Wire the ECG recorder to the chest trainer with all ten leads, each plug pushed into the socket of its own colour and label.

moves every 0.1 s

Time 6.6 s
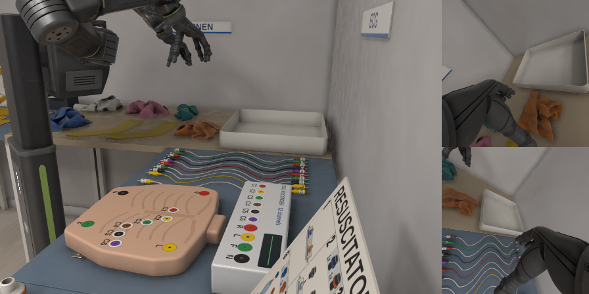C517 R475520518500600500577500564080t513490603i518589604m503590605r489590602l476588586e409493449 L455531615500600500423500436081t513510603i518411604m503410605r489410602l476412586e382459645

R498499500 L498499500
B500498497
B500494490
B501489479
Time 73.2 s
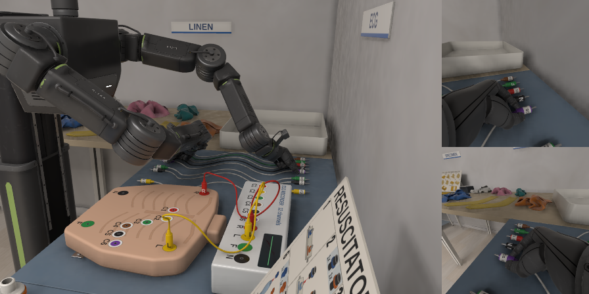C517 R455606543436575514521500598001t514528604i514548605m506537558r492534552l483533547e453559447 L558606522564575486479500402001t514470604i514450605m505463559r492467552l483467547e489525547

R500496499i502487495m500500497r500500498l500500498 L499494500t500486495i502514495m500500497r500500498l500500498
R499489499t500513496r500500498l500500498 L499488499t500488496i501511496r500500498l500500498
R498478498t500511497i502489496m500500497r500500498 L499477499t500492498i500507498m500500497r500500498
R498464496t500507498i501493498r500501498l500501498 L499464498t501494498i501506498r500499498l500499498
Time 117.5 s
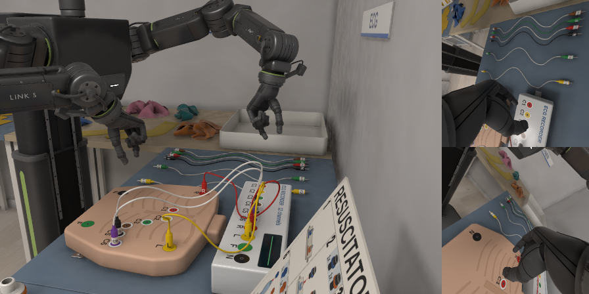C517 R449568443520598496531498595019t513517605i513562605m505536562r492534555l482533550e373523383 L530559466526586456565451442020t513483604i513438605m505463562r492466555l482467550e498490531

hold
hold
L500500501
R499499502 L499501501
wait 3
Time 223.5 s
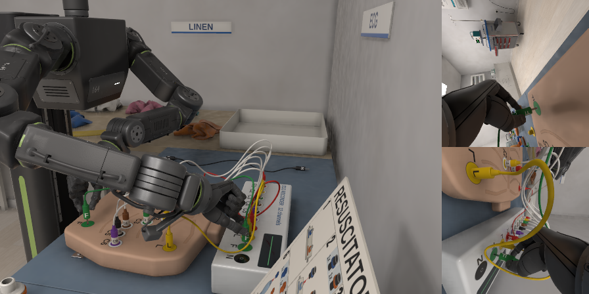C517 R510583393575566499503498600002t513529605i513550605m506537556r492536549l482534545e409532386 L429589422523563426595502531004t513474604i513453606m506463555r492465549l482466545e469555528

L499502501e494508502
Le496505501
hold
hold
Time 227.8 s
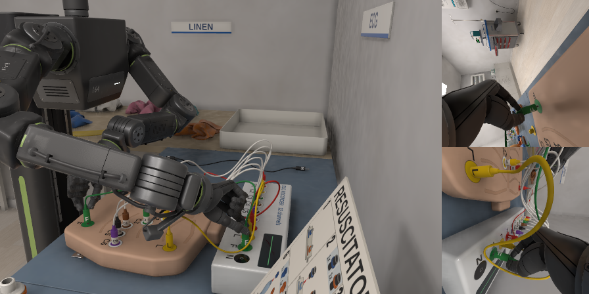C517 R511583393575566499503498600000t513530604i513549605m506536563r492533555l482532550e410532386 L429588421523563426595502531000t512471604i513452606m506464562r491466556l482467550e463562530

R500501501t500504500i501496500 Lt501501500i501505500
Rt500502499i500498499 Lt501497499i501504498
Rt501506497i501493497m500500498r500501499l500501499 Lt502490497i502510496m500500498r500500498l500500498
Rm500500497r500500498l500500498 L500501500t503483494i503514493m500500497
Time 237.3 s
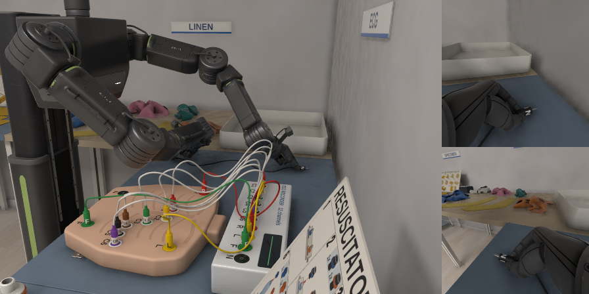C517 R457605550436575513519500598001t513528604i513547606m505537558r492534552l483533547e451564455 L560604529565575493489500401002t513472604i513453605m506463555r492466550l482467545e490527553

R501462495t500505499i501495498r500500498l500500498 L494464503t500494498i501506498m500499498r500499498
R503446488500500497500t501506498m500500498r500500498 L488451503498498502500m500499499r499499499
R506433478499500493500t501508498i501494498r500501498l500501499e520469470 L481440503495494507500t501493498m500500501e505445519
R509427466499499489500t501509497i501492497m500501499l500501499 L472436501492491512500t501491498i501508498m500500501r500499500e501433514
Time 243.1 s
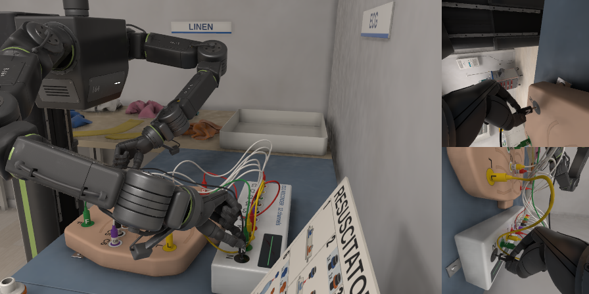C517 R508584384577563500503496600002t513527604i513548606m505537556r492535550l482534545e409536387 L437588461485563424598498479003t514473605i513452606m506463556r492465549l482466545e490522547

hold
hold
hold
hold
Rt502510497i501491497 L500500501t500490497i502510497
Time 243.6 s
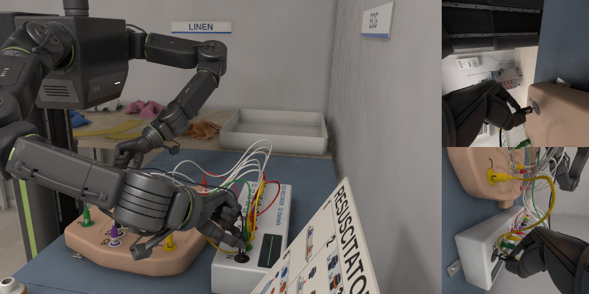C517 R508584384577563500503496600002t513527604i513548606m505537556r492535550l482534545e409537387 L437589461485563424598498479003t514473605i513452606m506463556r492465549l482466545e490522547

R499500502t503515495i502486495m500501499r500500499 Lt501485494i503515494m500500499
R499501501m500501498r500501498l500501499 L500502501t501484494m500500498r500499499l500499499
R499503501t503515495i503485495 L500504501i502516494r500499498
R500505501t503516494i503484494m500500498r500501498l500501499 L500505501m500500498l500499498
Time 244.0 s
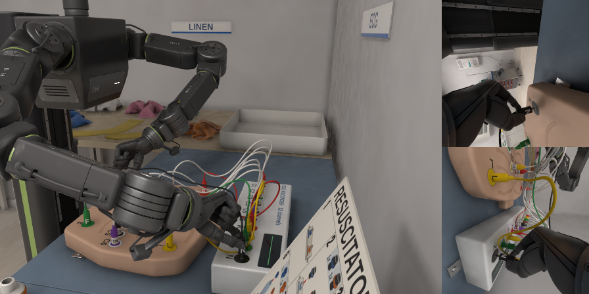C517 R508584384578563500503496600001t513529604i514548606m505538554r492536548l482535544e409537387 L437589461485563424598498479002t514472604i513452606m506463554r492464548l482465544e490522547

R500506500t502519493i504479491m500500499l500500499 L501506500t501484494i502518492
R500507500t502522491i504475488l500500499 L501506500t502481493i504521491
R500508499t503524489i505473485 L501506499t502478491i504524488
Rt504527487i506470483 Lt504475489i503527486
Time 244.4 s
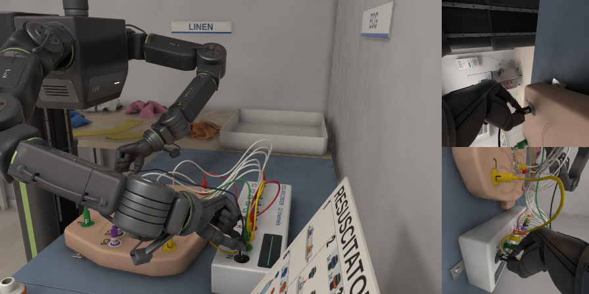C517 R508586384578563500503496600001t511529604i513548606m505537553r492536547l482535543e410538388 L438591461485563424598498479001t512471604i514452606m506463553r492464547l482465543e490524547

Rt505530485i507468481 L500503500t505472487i505529484
Lt505469484i506531481
hold
Rt507529485 Lt504472487i506528484r499500499
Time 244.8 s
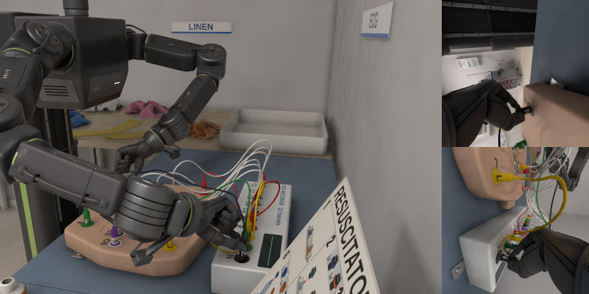C517 R508586384578563500503496600001t510529604i513548606m505537553r492536547l482535543e410538388 L438592461485563424598498479001t513471604i514452606m506463553r492464547l482465543e490524547

Lt503481492i504521490m500499499
Lt503486495i503516493
Li503516494
L500500500
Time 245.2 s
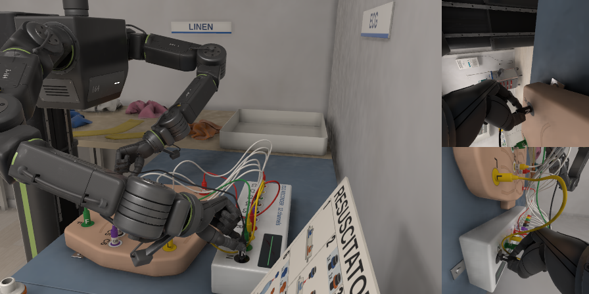C517 R508586384578563500503496600000t510530604i513548606m505537553r492536547l482535543e410538388 L438591461485563424598498479002t514472604i517452606m506462552r491464547l482465543e490524547

Lt502482494i500520491
Lt502479492i501523489
Lt503476490i503525487
Lt504473488i505528485
Lt505471485i506530482
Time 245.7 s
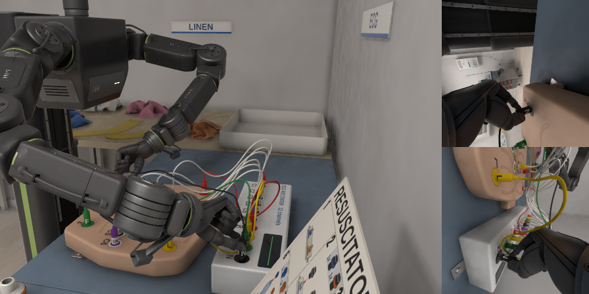C517 R508586384578563500503496600000t510530604i513548606m505537553r492536547l482535543e410538388 L438592461485563424598498479002t514471604i514452606m506462552r491464547l482465543e490524547

Lt505470484i506531481
hold
Lt505474488i506527485
Lt504475489i505526486
Lt503480492i504522490
R500501500t504520492i504478490 Lt503479491i504523489
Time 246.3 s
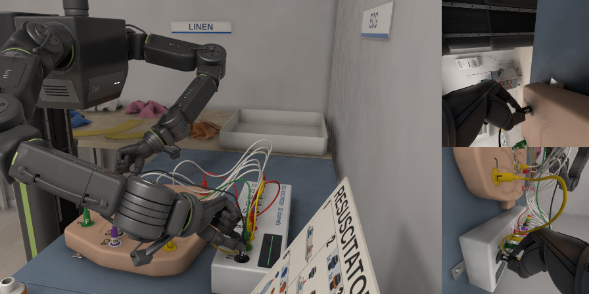C517 R508586384578563500503496600000t510530604i513548606m505537553r492536547l482535543e410538388 L438592461485563424598498479002t514471604i514452606m506462552r491464547l482465543e490524547

R499500501t501505499i501494499 Lt503485495i503517493
R499498501t500499500i500501500 Lt502486495i502516493
R500494502t500498500 Li502517493
R501490501t501498500i500501499 Lt502482493i503520491
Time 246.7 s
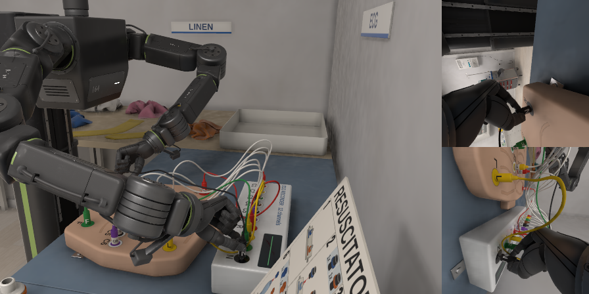C517 R508586384577563500503496600003t510528604i513550606m505537553r492536547l482535543e410538388 L438592461485563424598498479002t514471604i513452606m506462552r491464547l482465543e490524547

R501487501t500498499i499502499 Lt504479491i505523489
R500488501t501496500i499506499m500500502r500500501l500500501 Lt504476489i505527486
R499491501t501496500m500499504r500500503l500499503 Lt504473488i505529484
Rt502498501i500503500m500500503r500499504 Lt504472487i506530483
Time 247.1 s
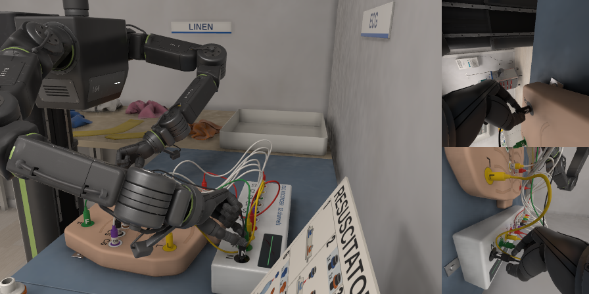C517 R509583384577563500503496600009t511524604i513555605m505537555r492536548l481535544e409536387 L438592461485563424598498479001t514471604i513452606m506462552r491464547l482465543e490524547

Rm500499506r500497504l501498504 Lt503479491i505524488
Ri500499500r500498504l500500503 Lt503476490i505526487
Rt501501500m500500504r500499504 Lt503479491i504524488
Rm500500503r500500503l500500503 Lt504476489i506527486
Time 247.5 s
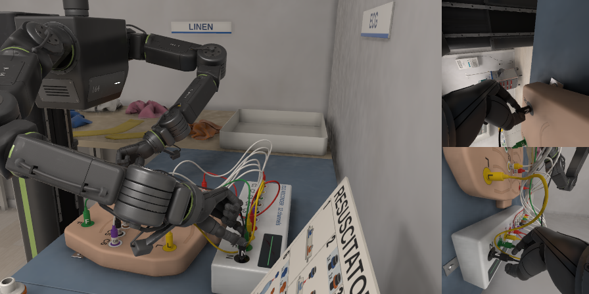C517 R509582384577563500503496600009t512524604i513555605m506536561r492534554l482534548e409536387 L438592461485563424598498479001t514471604i514452606m506462552r491464547l482465543e490524547

Rt500505500i500495500l501499502 Lt504472486i506530482
R499500502 Lt505470485i507532481
Rt500504500i500495500 Lt504471486i507531482
Rt500504500i500495500 Lt504472486i507530483
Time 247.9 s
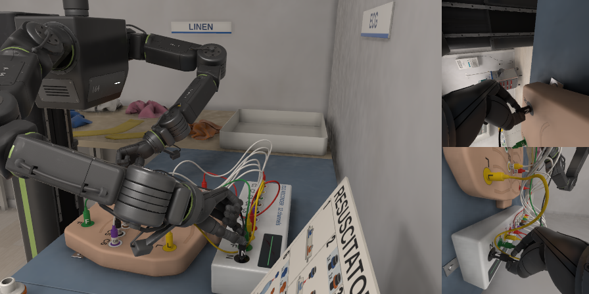C517 R509582385577563500503496600002t512528604i513551605m506536562r492534555l482533550e409536387 L438592461485563424598498479001t514471604i513452606m506462552r491464547l482465543e490524547

Rt500504500i500495500 Lt504470485i507531481
Rt500504500i501495500 Lt504471485i507531482
Rt500505500i501494500 Lt503477490i505525487
Rt501505498i501494498 Li505526487
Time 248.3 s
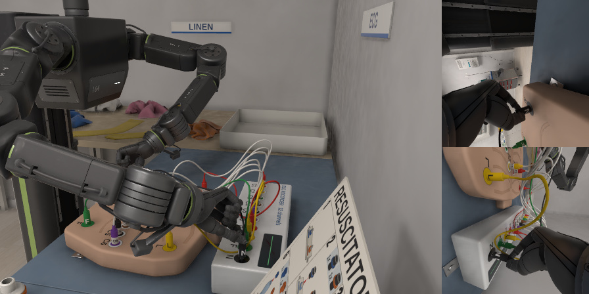C517 R509582385577563500503496600000t512531605i514547606m506536562r492534555l482533550e409536387 L438592461485563424598498479001t514471604i513452606m506462552r491464547l482465543e490524547

Rt501513496i502486495m500500498r500500498l500500498 Lt502485495i503518493
Rt502520492i503480491m500500497 Lt502487495i503517493
R500500501i504480491r500500497l501500498 Lt502486495i502518492
R500501500m500500497l501500498 Lt502483493i500522489
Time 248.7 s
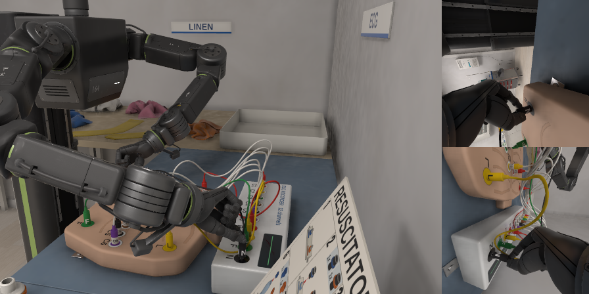C517 R509582385578563500503496600000t512532605i514545606m506536560r492534553l482533548e409536387 L438591461485563424598498479002t515471604i518452606m506462552r491464547l482465543e490524547

R500502500m500500497r500500498 Lt502479491i501525487
R500502500r500500498l500500498 Lt503475489i503526486
Rm500500497r500500498l500500498 Lt504472487i505528484
Lt505470485i507530482
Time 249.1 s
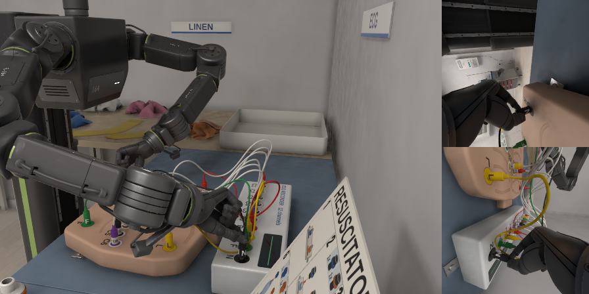C517 R509583384578563500503496600000t511532605i514545606m506536556r492533551l482533546e409537387 L438592461485563424598498479002t514471604i513453606m506462552r491464547l482465543e490524547

Rm500500497r500500498l500500498 Lt505474488i506527486
Lt503482494i503519492
Lt503486495i503516494
Rm500501499r500501498l500501499 Lt503485495i503517493
R500502501 Lt503480492i502523489
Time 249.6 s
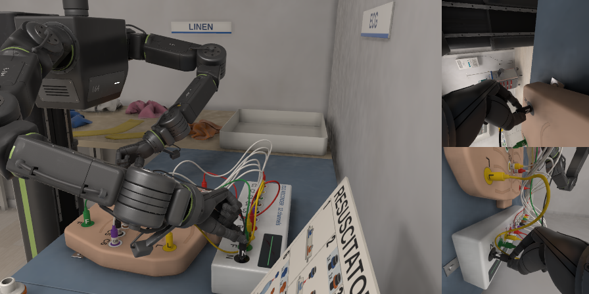C517 R509583384578563500503496600000t511532605i514545606m506537554r492534548l482533544e409537387 L438591461485563424598498479002t515471604i518452606m506462552r491464547l482465543e490524547

R500504500 Lt503477490i502526486
R501506500 Lt503474488i502529483
R501508499m500501499r499501499l500501500 Lt504473488
R500510499 Lt503481493i503520491
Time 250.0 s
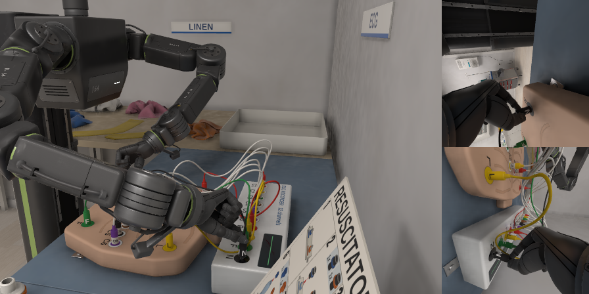C517 R509583384578563500503496600000t510532604i514545606m506538553r492535547l482534543e410537388 L438592461485563424598498479002t514472605i513453606m506462552r491464547l482465543e490525547

R500512499 Lt503485495i503515494
R500513500
hold
Li501517493
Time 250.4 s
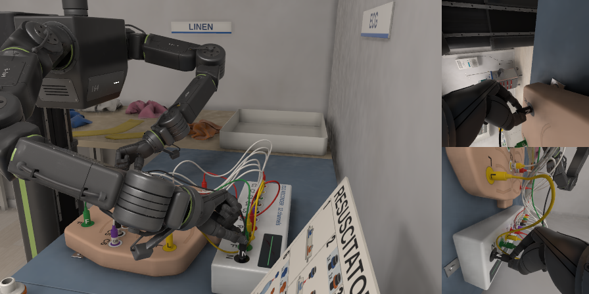C517 R509583385578562500503495600000t510533604i514546606m506538553r491535547l482535543e410538388 L438592461485563424598498479003t515472605i516452606m506462552r491464547l482465543e490525546

Lt503481493i501520491
Lt503478491i501524488
Lt503475489i500527485
Lt504479491i503521489
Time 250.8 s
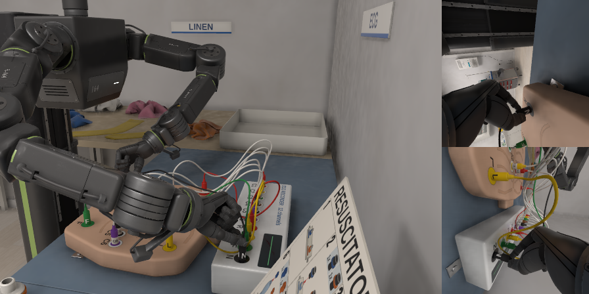C517 R509584384578562500503495600000t510532604i514545606m506538553r491535547l482535543e410538388 L438592461485563424598498479002t514472605i514453606m506462552r491464547l482465543e490525546

R501507500t504518493i503481492r500501500 Lt503487496i502513495
R500503501t504509496i502490496m500499502r500500501l500500501 L500499500t501496499i501504499
R499500501t503493499i500507499m500499503r500499503l500499503 L499499500t500501500i501499500
R499500502t502484500i499516499m500499507r500499505l501498506 Lt500501500i500499500
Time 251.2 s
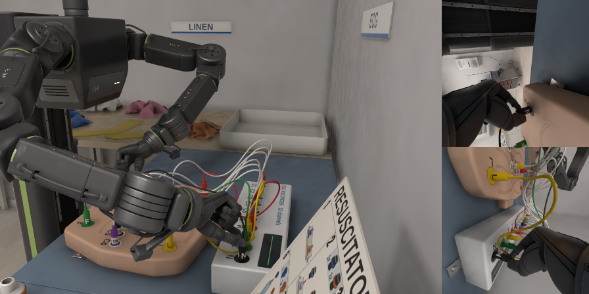C517 R509584384578563500503496600000t512530604i514548605m506537555r491535549l482534545e410538388 L438592461485563424598498479005t514473605i514451606m506462552r491464547l482465543e490524546

R498499501t502482500i499518499m500499507l500499504 L499499501t500502500i500499500
R494495502t501485501i499515500r500500503l500500502 L500495505t500503500i500499500
R490489502t500494500i499506500m500500504l500500501 L500489510t500506500i500493499m500500502r500500501l500500501
R485479503t500499500i500501500r500500502l501499502 L501478515t499510500i499486499m500502505r500501503l500501503
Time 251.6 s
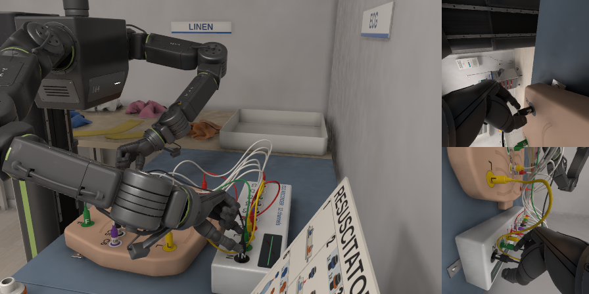C517 R507583384577563500504496600024t513514604i513565605m506536562r491534553l482533548e408537387 L438590462485563424598498479011t514477605i514447606m506462553r491464547l482465543e490523548

R482469503 L502465517t499509500m500502506l501503504
R480458502i500499500r500500502e476471489 L503450517t499506500i499492500m500501506r500502505l500501503
R479449502 L502439515500500500500i499498500m500500505r500500503
R478444502 L502432512m499500504r500500503l500500501
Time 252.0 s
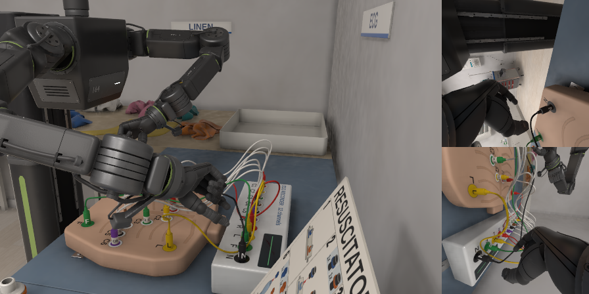C517 R501569385577563499504496600022t513515604i513564605m506537563r491534555l482532550e400528384 L439574467486563424598498480022t513485605i513436605m506463560r491466552l481466547e492511554

R477442503 L501430509r500500503l501500501
R475443503 L500430506r500500502l501500501
R472448503 L499437504m500500501r500500502l500500501
R470464503501499499500 L498455501r500500501l500500501
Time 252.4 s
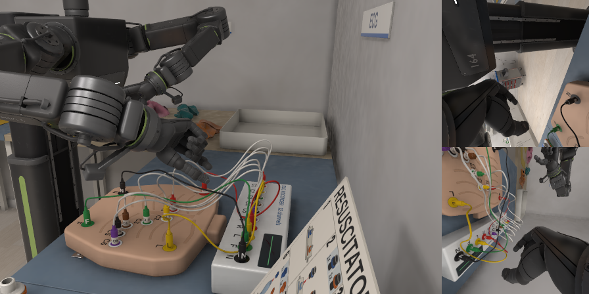C517 R493552385577563499504496600022t513515604i513564605m506537563r491534555l482532550e391517382 L440552469486564424598498480023t513485605i512436605m505464562r491466555l482467548e491495559

R471480503 L498476499l500500501
R478495502 L498494498l500500501
R487503501 L499504499
R494505501 Ll501500501
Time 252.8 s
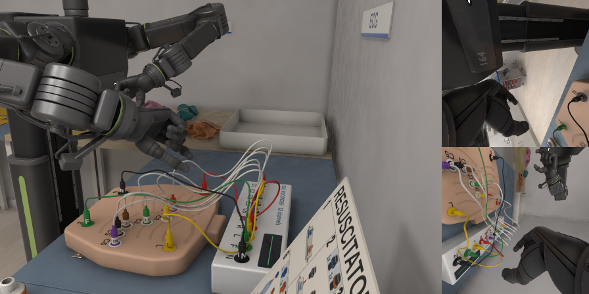C517 R486550385578563501503495600022t513515604i513564605m506537563r491534555l482532550e384509382 L439550468485563424598498480022t513485605i512436605m505464562r491466555l481467549e490493560

hold
L499501501
hold
hold
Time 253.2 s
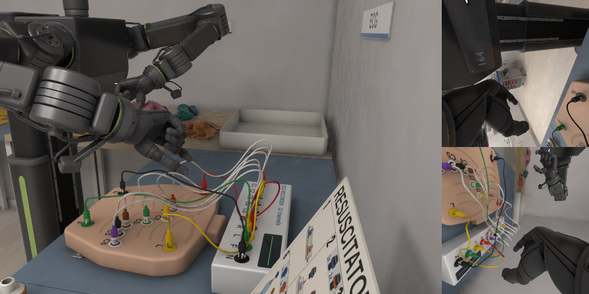C517 R486550385578563501503495600022t513515604i513564605m506537563r491534555l482532550e384509382 L439550468485563424598498480022t513485605i512436605m505464562r491466555l482467549e490493560

hold
hold
hold
L499500502
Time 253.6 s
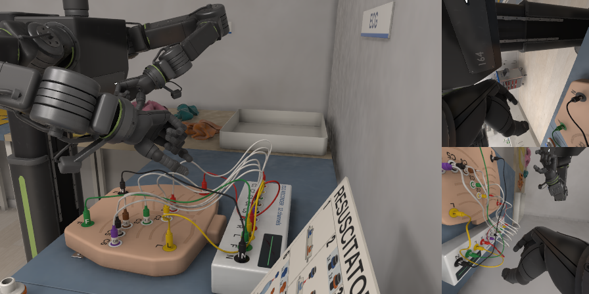C517 R486550385578563501503495600022t513515604i513564605m506537563r491534555l482532550e384509382 L439550468485563424598498480022t513485605i512436605m505464562r491466555l482467549e490493559

hold
hold
hold
hold
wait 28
done
